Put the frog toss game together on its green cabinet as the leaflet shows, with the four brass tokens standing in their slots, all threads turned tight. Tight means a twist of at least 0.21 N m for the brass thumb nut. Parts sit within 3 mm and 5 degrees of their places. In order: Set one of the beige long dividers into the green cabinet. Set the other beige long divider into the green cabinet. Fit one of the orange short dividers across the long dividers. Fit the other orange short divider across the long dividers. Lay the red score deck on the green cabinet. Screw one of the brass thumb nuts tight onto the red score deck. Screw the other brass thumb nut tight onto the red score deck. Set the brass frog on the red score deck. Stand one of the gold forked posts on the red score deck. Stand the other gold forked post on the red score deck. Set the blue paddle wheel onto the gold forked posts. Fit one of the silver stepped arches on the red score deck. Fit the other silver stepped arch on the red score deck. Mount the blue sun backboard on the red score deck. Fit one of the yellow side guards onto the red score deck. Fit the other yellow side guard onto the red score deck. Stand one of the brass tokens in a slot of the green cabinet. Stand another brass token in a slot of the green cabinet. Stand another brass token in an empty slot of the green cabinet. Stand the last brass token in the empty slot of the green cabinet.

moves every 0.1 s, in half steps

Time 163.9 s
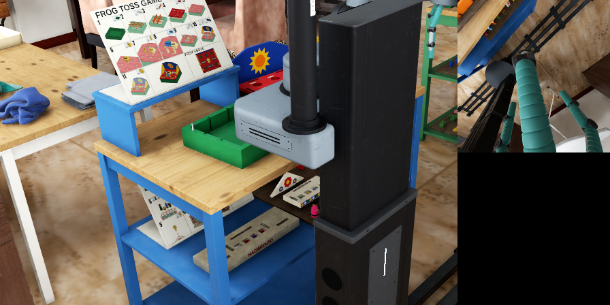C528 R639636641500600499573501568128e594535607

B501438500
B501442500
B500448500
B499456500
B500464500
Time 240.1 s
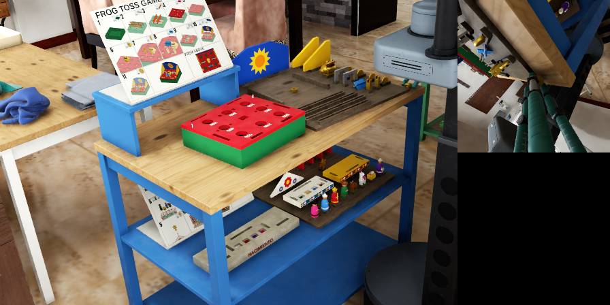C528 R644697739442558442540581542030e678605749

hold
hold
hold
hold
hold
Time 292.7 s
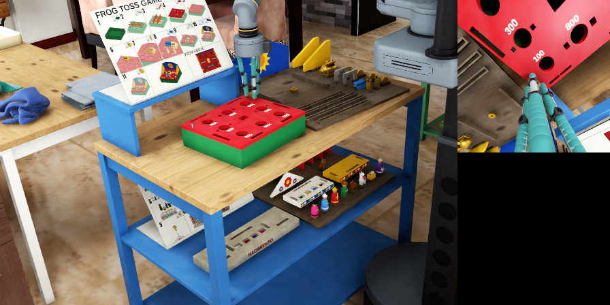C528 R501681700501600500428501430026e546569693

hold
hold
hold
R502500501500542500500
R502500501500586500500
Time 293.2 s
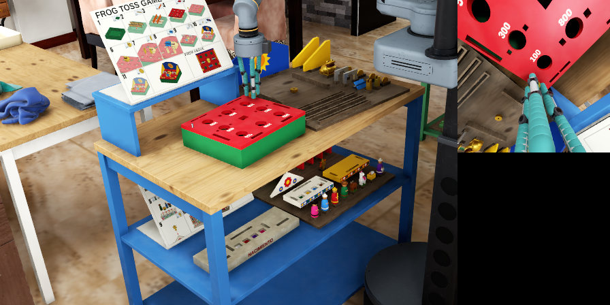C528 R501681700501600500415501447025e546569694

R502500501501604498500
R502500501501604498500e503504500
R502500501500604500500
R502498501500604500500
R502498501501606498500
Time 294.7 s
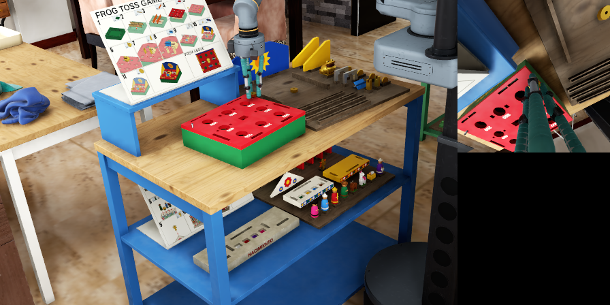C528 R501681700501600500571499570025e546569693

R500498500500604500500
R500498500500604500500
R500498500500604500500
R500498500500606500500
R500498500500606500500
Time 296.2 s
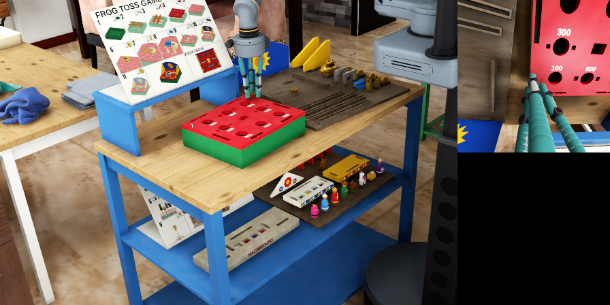C528 R501681700501600500503500400025e545568693

hold
hold
R499498502500456500519
R499498502500412500500
R499498502500394500500
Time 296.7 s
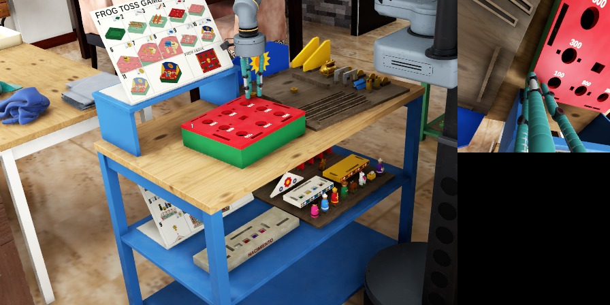C528 R501681700500600500542500409035e545568693

R503500500501394498500
R501500498500394500500
R501500498498396499500
R500500500498396499500
R500502500500396500500
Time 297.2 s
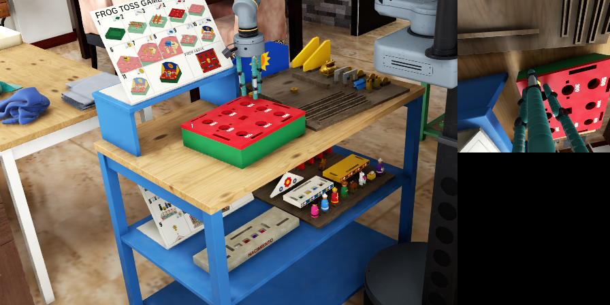C528 R501681700501600500599499484044e545568693

R500500500500396500500
R501500498500396500500
R500500500500396500500e506506502
R500500500500396500500
R502500501498396499500
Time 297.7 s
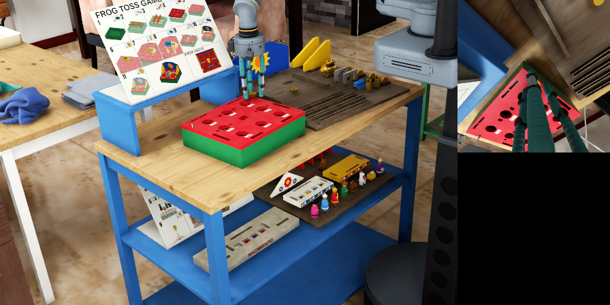C528 R501681700501600500568499573044e546569693

R500500500498396499500
R499500502500396500500
R500500500500394500500
R500500500500394500500
R500500500500396500500
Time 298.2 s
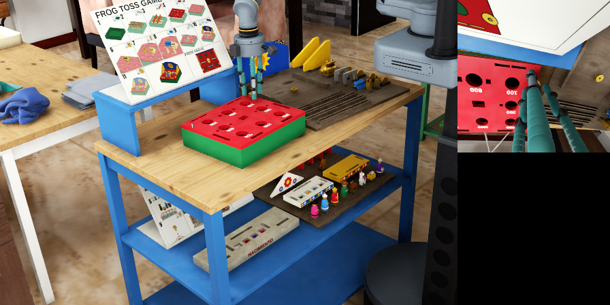C528 R501681700501600500477500597044e546569693

R500500500500396500500
R500500500500396500500
R500500500500396500500
R500500500501396498500
R500500500501396498500
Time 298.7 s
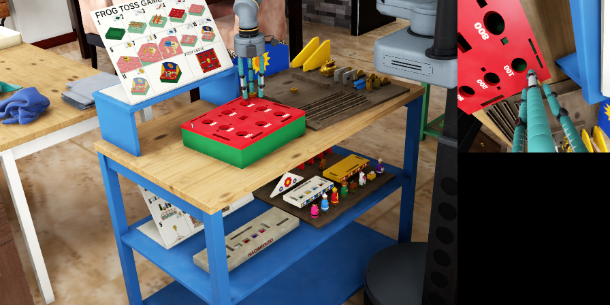C528 R501681700501600501407500536044e546569693

R500500500498396499500
R500500500498396499500
R500500500500396500500
R500500500500396500500
R500500500500402500500
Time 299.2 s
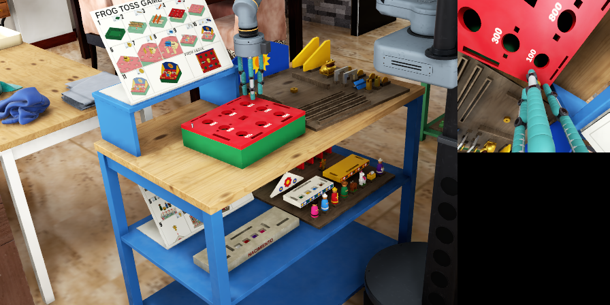C528 R501681700501600500417501444044e546569693

R500500500500438500500
hold
hold
R500500500500502500460
R500500500500500500460
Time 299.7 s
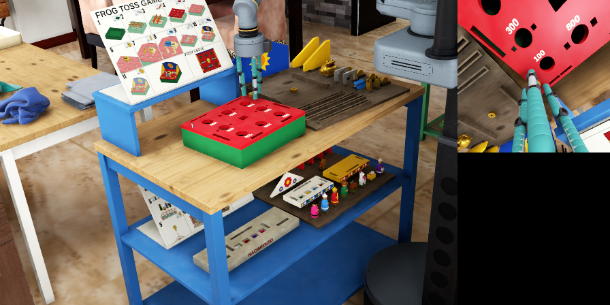C528 R501681700501600500429501430043e546569693

R500500500500500500460
R500500500500500500460
hold
hold
hold
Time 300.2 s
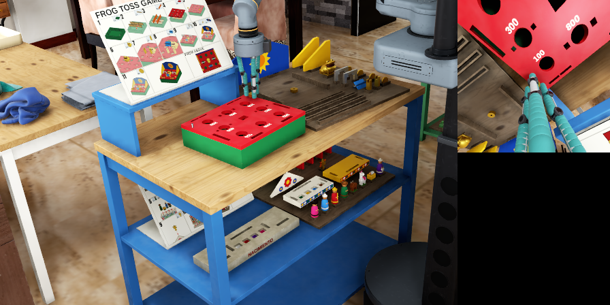C528 R501681700501600500429501430026e546569693

hold
hold
hold
R502500501500544500500e508506503
R502500501500588500500
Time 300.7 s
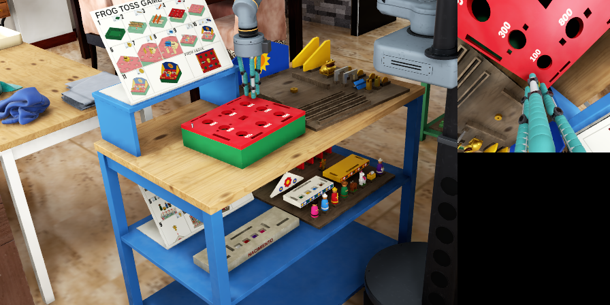C528 R501681700501600500415501447025e546570694

R502500501500604500500
R500500500500604500500
R501500498500604500500
R501500498500604500500
R500500500500604500500
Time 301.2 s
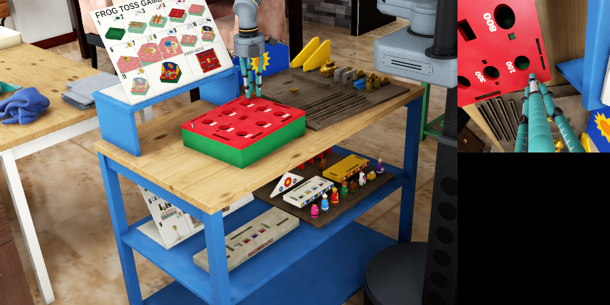C528 R501681700501600500408501540025e546570694

R500500500500604500500
R500500500500604500500
R500500500500604500500
R500500500500606500500
R500500500500606500500
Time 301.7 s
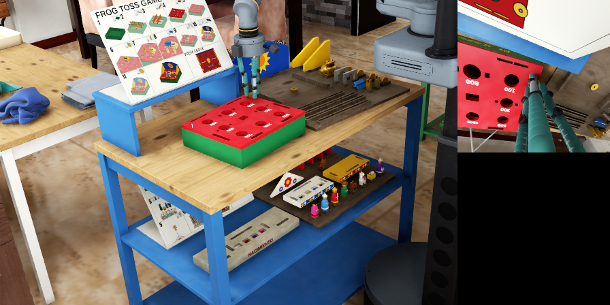C528 R501681700501600500482500598025e546569693

R500500500500604500500e502506501
R500500500500604500500
R500500500500604500500
R500500500500604500500
R500498500500604500500
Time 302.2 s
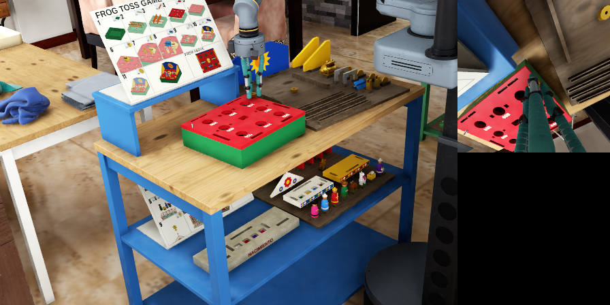C528 R501681700501600500571499571025e546569693

R499498502500604500500
R499498502500606500500
R499498502500606500500
R499498502500604500500
R499498502500604500500
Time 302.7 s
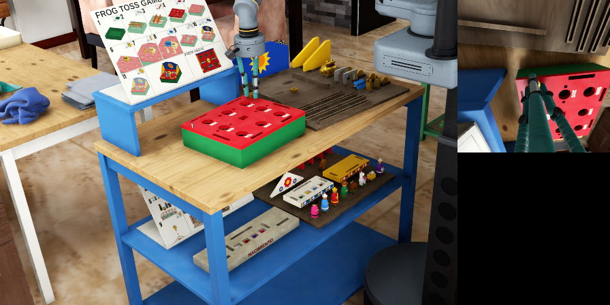C528 R501681700501600500598499481025e545568693

R499498502500604500500
R499498502500604500500e503506502
R500498503500604500500
R500498503500604500500
R500498503500606500500
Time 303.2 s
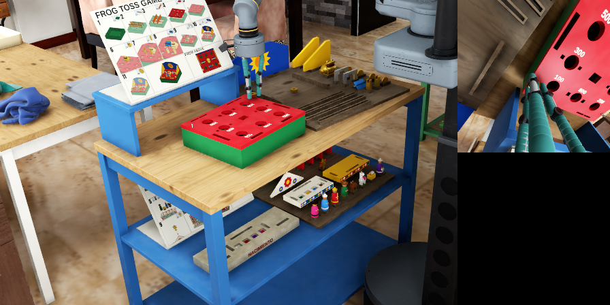C528 R501681700501600500540500408025e545569693

R502498501500598500500
R502498501500562500500
hold
hold
hold
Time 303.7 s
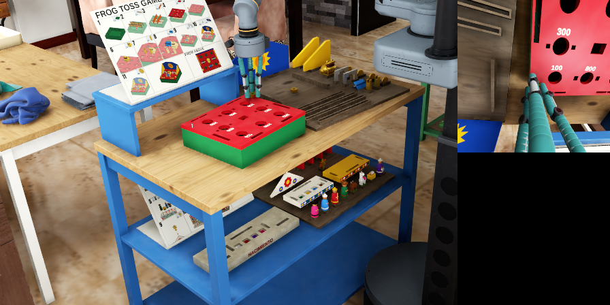C528 R501681700501600500503500400025e545568693

R502498501500456500519
R502498501500414500500
R502498501500396500500
R500500500500394500500
R498502499500394500500
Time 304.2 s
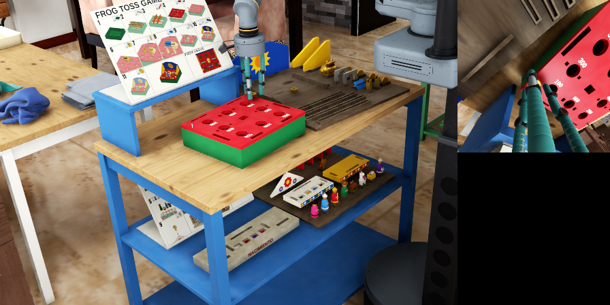C528 R501681701501600500574500433044e545568693

R500500500500396500500
R501500498500396500500
R501500498500396500500
R500500500500396500500
R500500500500396500500
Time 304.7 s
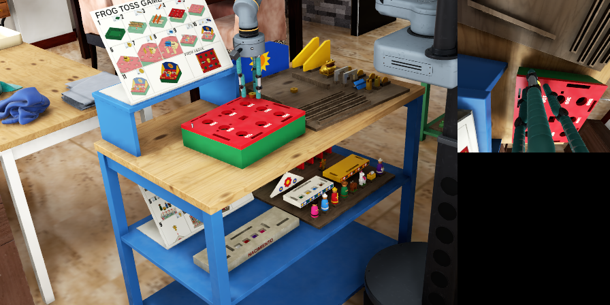C528 R501681700500600500597499523044e546568693

R500500500500396500500
R500500500500396500500
R500500500500396500500
R500500500501396498500
R500500500501396498500
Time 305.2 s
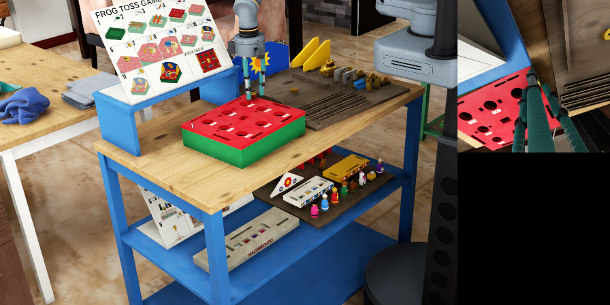C528 R501681700501600501536499593044e546568693

R498500499498396499500
R500500500498396499500
R500500500500396500500
R500500500500396500500e504504501
R500500500500396500500
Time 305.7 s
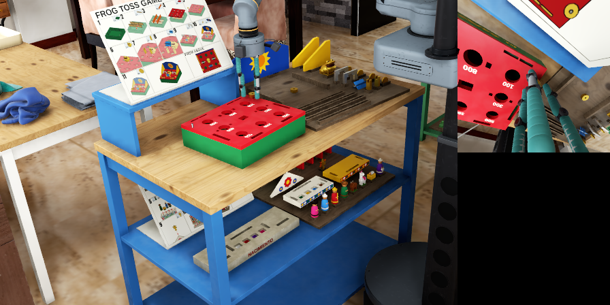C528 R501681700501600500443500582044e546569693

R502500501500396500500
R500500500500396500500
R500500500500396500500
R500500500500396500500
R500500500500396500500
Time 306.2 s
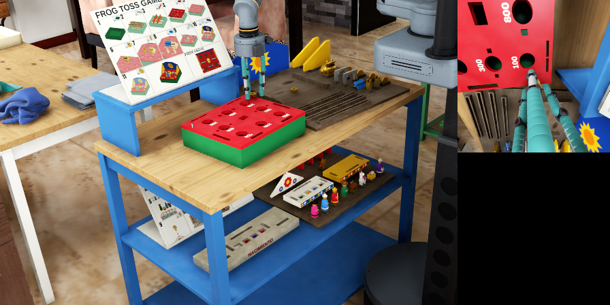C528 R501681700500600500400500499044e546569694

R500500500500396500500
R500500500501396498500
R500500500501402498500
R500500500500438500500
hold
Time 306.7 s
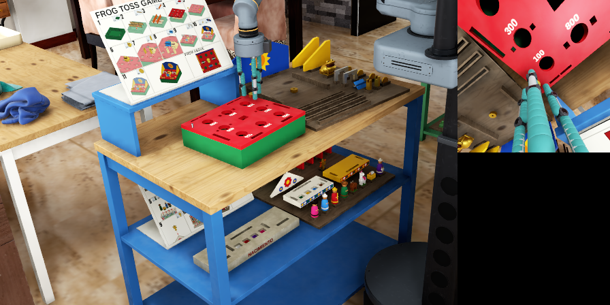C528 R501681700501600500428501430044e546569693

hold
R500500500500500500460
R498500499500500500460
R498500499500502500460
R500500500500502500460
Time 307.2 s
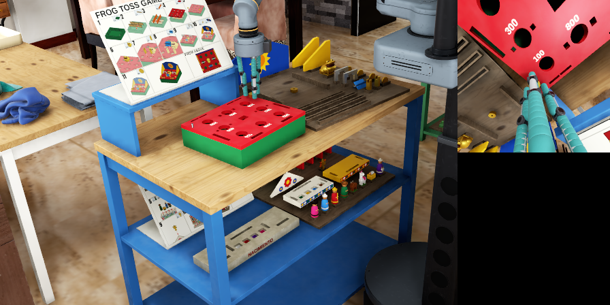C528 R501681700501600500428501431029e546569693

R502500501500500500500
R500500500
hold
hold
hold
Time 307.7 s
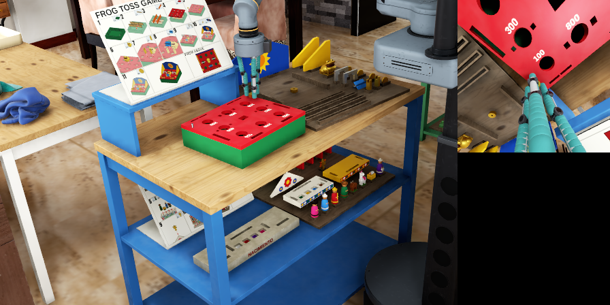C528 R501681700501600500428501430025e546569693

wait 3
R500502500
hold
hold
R500502500500542500500
R500502500500586500500e502506501
R500502500500604500500
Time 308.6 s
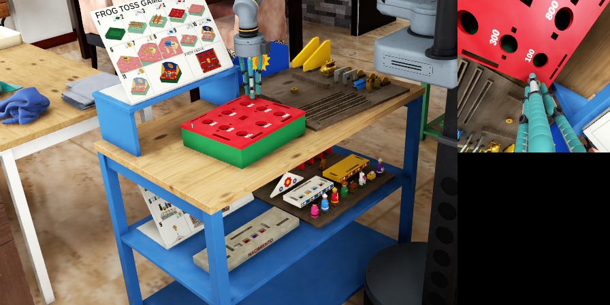C528 R501681700501600500407501464025e546570693

R500502500500604500500
R500502500500604500500
R500502500500604500500
R500502500500604500500
R500502500500604500500
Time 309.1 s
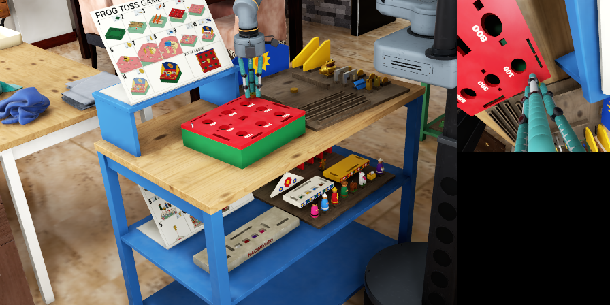C528 R501681700501600500418501557025e546569693

R500502500500604500500
R499502502500604500500
R499502502500602500500e499504502
R499502502500602500500
R499500502500604500500
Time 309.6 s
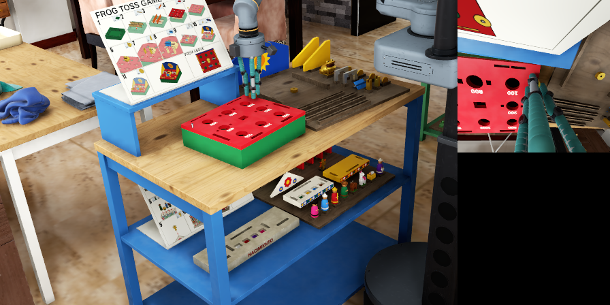C528 R501681700501600500500500600025e546569693

R499500502500604500500
R499500502500604500500
R499500502500604500500e502502501
R500500503500604500500
R500500503501604498500
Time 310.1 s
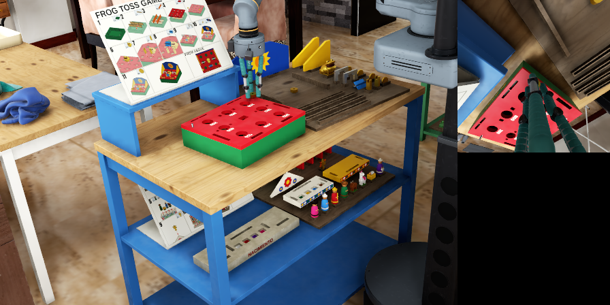C528 R501681700501600500582500557025e546569693

R502500501501604498500
R502500501500604500500
R502500501500604500500
R502500501501604498500
R502500501501604498500e503504500
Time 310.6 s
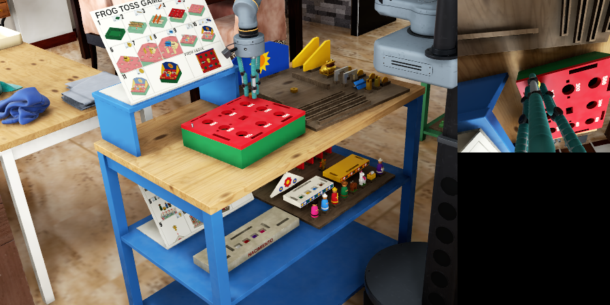C528 R501681700501600500593499464025e545568693

R502500501501596498500
R502500501500562500500
hold
hold
hold
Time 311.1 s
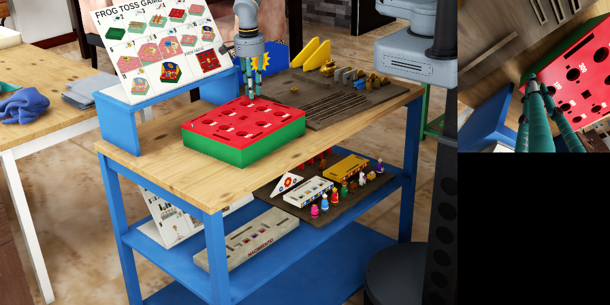C528 R501681700500600500574500433025e546569693

R502500501501538498500
R502500501501574498500
R502500501500590500500
R502500501500586500500
R500500500500556500500
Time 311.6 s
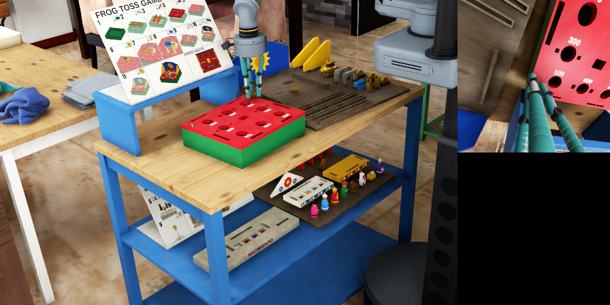C528 R501681701500600500522500403025e545568693

R501500498
R501500498500508500500
hold
R500500500
hold
R500500500500502500512
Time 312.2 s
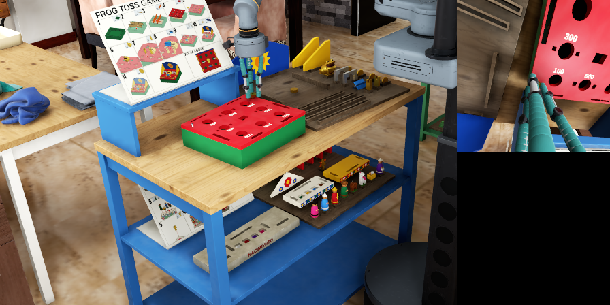C528 R501681700500600500518500402025e545568693

hold
hold
hold
R500496500
R502472501500496500500
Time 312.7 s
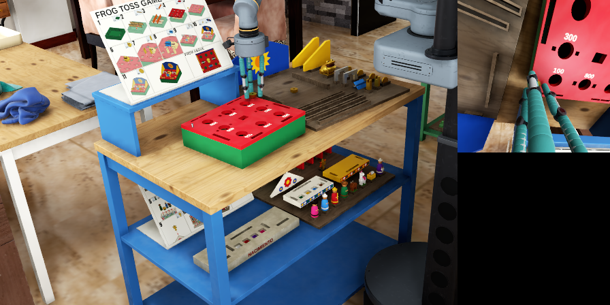C528 R502680700501600500518500402037e545568693

R508446509500492500500
R529440531500484500500
R553454555500474500500
R568478575498470499500
R573498581500468497505
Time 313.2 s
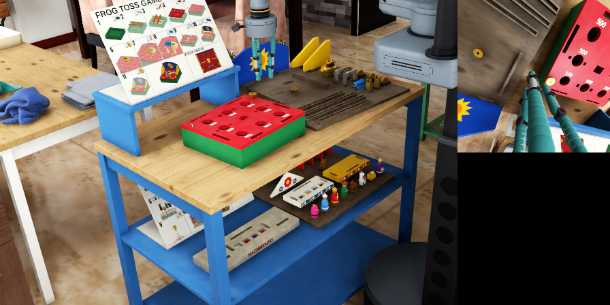C528 R513669713500600500538500407037e556558700

R575508580501466498500
R574510577500464500500
R574510577500464500500
R573510581500464500500
R573510581500464500500
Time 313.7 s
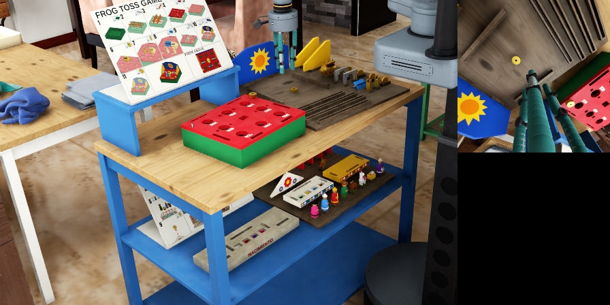C528 R533672734500600500566500425042e569555714

R575510580501466498500
R576510578501466498500
R573510578500466500500e554510551
R575510580500466500500e556516552
R571510577500468500500
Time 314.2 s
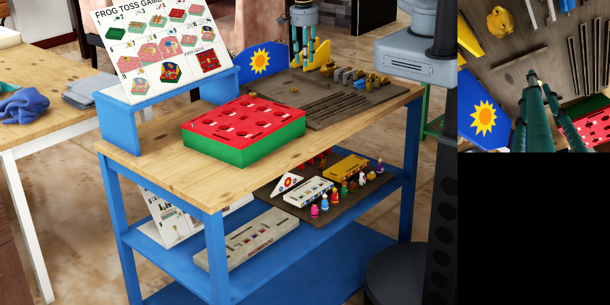C528 R553675755500600499586500450042e583557728

R563508568500474500500
R552508554501480498500
R529504531
hold
R499500502
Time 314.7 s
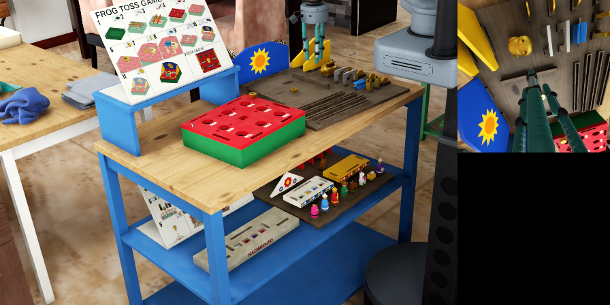C528 R562676765500600500592500460042e590560735

hold
R500500500500500500500 B500501500
B500509500
B500524500
B500540500
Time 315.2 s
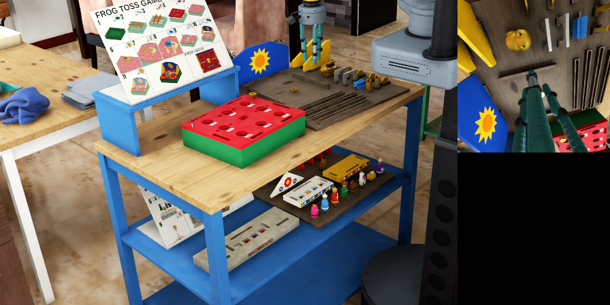C528 R558676761500600499592500460042e587560732

B500550499
B500552499
B500546500
B500534500
B499517500
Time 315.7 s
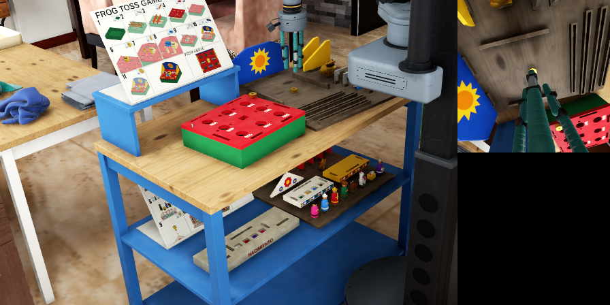C528 R540676744501600500592499460042e569560715

hold
hold
hold
hold
hold
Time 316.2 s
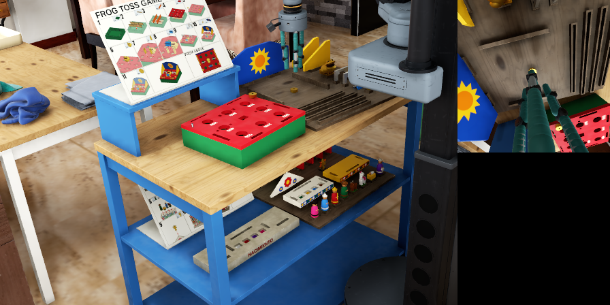C528 R541676745500600500592500460042e569560715

hold
hold
hold
hold
R500520497
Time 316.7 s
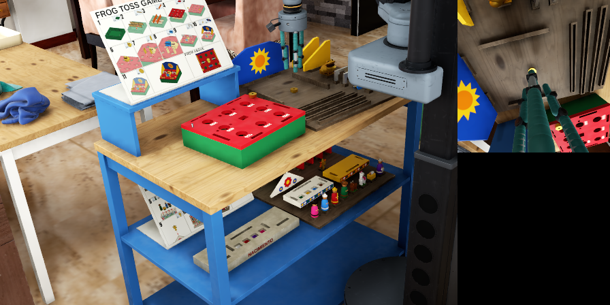C528 R540676745500600500592500460042e569560714

R500540497
R498552499
R499554502
R500546500
R501536498
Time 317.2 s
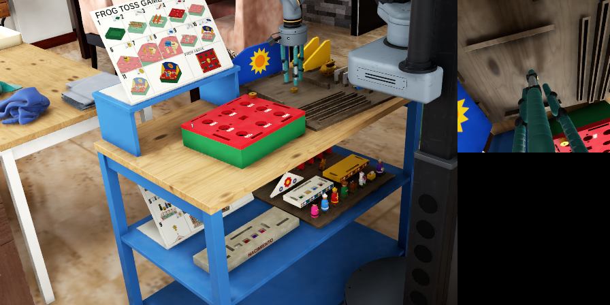C528 R540689744501600499592499460042e565568718

R498520499
hold
hold
hold
hold
R500508500
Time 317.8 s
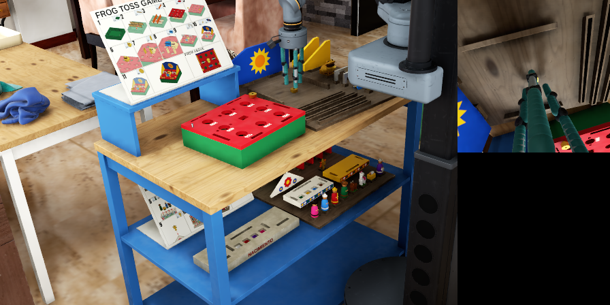C528 R540691744500600500592500460042e565570718

R500518500
R500524500
R499526502
R499520502
R500512500
